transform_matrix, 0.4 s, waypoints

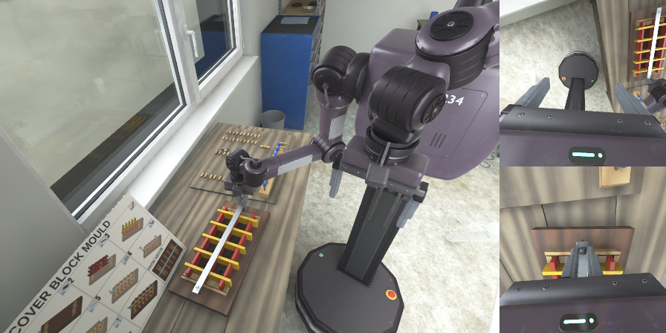R 244 -448 81, 0 0 -100, -33 94 0, 14. L 375 -24 480, 0 0 -100, 0 -100 0, 110. Base. Camera 735 6 854, -58 -47 -66, -60 80 -5
right matrix: -0.944 -0.329 0.000 0.244 -0.329 0.944 -0.002 -0.448 0.000 -0.002 -1.000 0.081; gripper: 0.014
left matrix: 1.000 0.000 -0.002 0.375 0.000 -1.000 0.002 -0.024 -0.002 -0.002 -1.000 0.480; gripper: 0.110
base: 0.000 0.000 0.000

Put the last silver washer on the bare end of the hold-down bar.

right matrix: -0.944 -0.329 0.001 0.245 -0.329 0.944 -0.002 -0.448 0.000 -0.002 -1.000 0.077; gripper: 0.029
